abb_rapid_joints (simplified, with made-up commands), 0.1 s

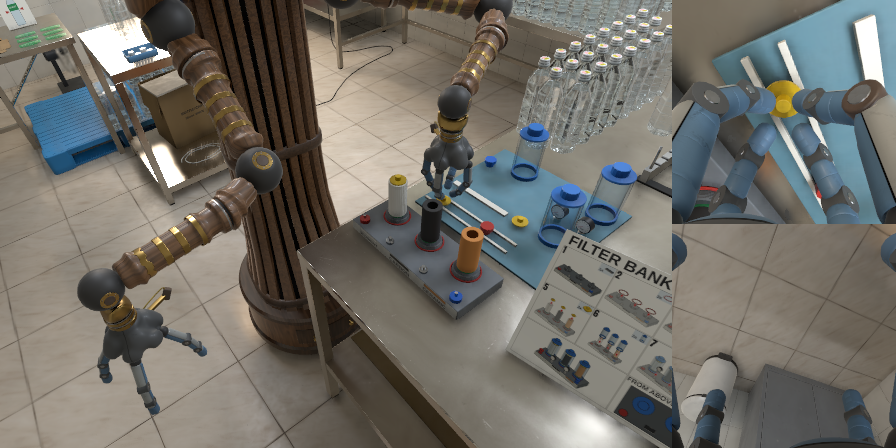R joints -16 58 89 88 -57 -89 -61, 625 -553 -6, 0 0 -100, 99 -17 0, 195, tips 0 -110 179, 109 0 179, 0 109 179, -109 0 179. L joints 73 79 -111 124 68 -79 -2, 508 336 63, 0 0 -100, -53 85 0, 29, tips 0 24 178, 24 0 179, 0 -24 179, -25 0 179. Torso joints 445. Base. Camera 1322 -325 924, -68 26 -69, 43 90 -8
T_ROB_R: MoveAbsJ [-16.4,57.6,89.2,87.9,-57.1,-89.4,-61.5], v10, fine, tool0;
T_ROB_R: g_MoveTo 195.4;
T_ROB_R: Set_thumb [0.0,-109.6,178.9];
T_ROB_R: Set_index [109.4,0.0,179.0];
T_ROB_R: Set_middle [0.0,109.4,179.0];
T_ROB_R: Set_ring [-109.4,0.0,179.0];
T_ROB_L: MoveAbsJ [72.9,78.5,-111.4,124.3,68.1,-79.4,-2.1], v10, fine, tool0;
T_ROB_L: g_MoveTo 28.5;
T_ROB_L: Set_thumb [0.0,23.9,178.5];
T_ROB_L: Set_index [24.0,0.1,178.8];
T_ROB_L: Set_middle [0.0,-24.2,179.0];
T_ROB_L: Set_ring [-24.6,-0.2,179.0];
Set_torso [445.3];
Set_base [0.0,0.0,0.0];

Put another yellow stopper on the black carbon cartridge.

T_ROB_L: MoveAbsJ [72.8,77.9,-112.2,124.0,66.7,-79.0,-1.4], v50, fine, tool0;
T_ROB_L: g_MoveTo 28.2;
T_ROB_L: Set_thumb [0.0,23.1,178.5];
T_ROB_L: Set_index [23.9,0.1,178.9];
T_ROB_L: Set_middle [0.0,-24.1,178.5];
T_ROB_L: Set_ring [-24.9,-0.2,178.6];
